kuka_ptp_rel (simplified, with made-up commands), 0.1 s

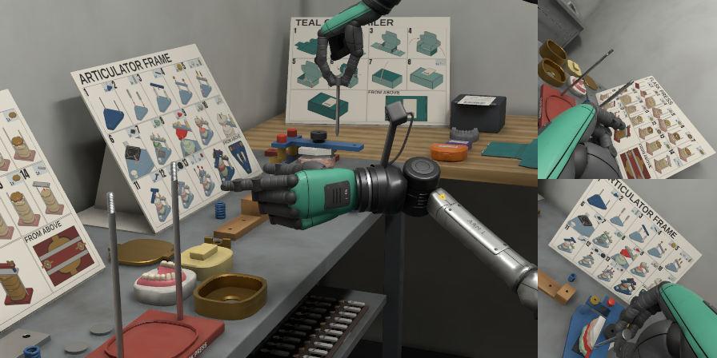R joints 128 38 -100 102 78 -77 68, 563 -90 239, 1 0 -100, 100 -3 1, 6, tips 15 37 124, 24 57 125, 6 58 125, -10 43 56, -22 41 51. L joints 5 35 -10 130 -42 -63 154, 552 315 168, 99 -13 -1, -13 -99 -1, 63, tips 14 6 124, 15 -100 125, 6 -43 74, -10 -41 66, -21 -39 60. Torso joints 200. Base. Camera 94 1347 479, 37 -89 -27, -92 -38 -1

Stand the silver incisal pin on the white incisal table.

R: PTP_REL {A1 0.30, A2 2.05, A3 0.17, A4 2.68, A5 -0.55, A6 -0.21, A7 0.74}
R: GRIP(0.0)
L: GRIP(62.7)
